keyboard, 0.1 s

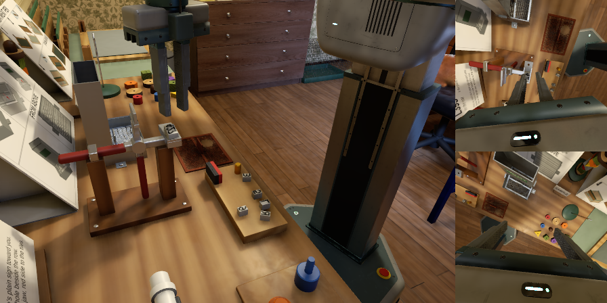R -225 105 866, 0 100 0, -66 0 75, 128. L -89 245 521, 0 100 0, 75 0 67, 26. Base. Camera 452, 2 55 84, 100 -3 0

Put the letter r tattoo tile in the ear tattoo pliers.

L> d9 f3 s6 q9
